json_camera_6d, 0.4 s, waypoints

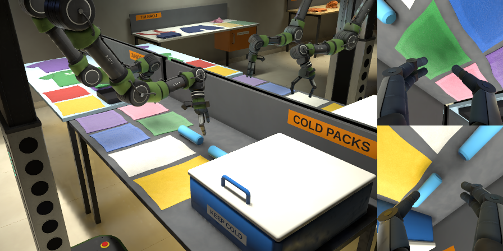R 76 1 1600, 23 81 53, 11 -57 82, 80, tips 0 -49 146, 12 48 147, -12 48 147. L -219 -141 1932, 20 83 52, -96 6 27, 47, tips 0 32 145, 12 -32 146, -12 -32 146. Base. Camera 1644, -4 -91 -42
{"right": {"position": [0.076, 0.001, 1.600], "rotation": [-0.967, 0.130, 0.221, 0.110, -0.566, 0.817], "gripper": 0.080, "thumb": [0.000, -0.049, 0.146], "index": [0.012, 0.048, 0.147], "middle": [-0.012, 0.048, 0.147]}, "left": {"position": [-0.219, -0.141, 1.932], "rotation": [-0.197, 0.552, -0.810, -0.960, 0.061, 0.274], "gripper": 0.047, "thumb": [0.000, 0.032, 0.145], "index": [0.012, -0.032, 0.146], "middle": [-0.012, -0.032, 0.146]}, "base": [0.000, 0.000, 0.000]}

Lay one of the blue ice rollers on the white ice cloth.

{"right": {"position": [0.059, -0.028, 1.627], "rotation": [-0.880, 0.402, -0.252, -0.418, -0.406, 0.813], "gripper": 0.082, "thumb": [0.000, -0.050, 0.146], "index": [0.012, 0.049, 0.147], "middle": [-0.012, 0.049, 0.147]}, "left": {"position": [-0.237, -0.149, 1.904], "rotation": [-0.633, 0.512, -0.580, -0.748, -0.214, 0.628], "gripper": 0.050, "thumb": [0.000, 0.034, 0.146], "index": [0.012, -0.034, 0.146], "middle": [-0.012, -0.034, 0.146]}, "base": [0.000, 0.000, 0.000]}
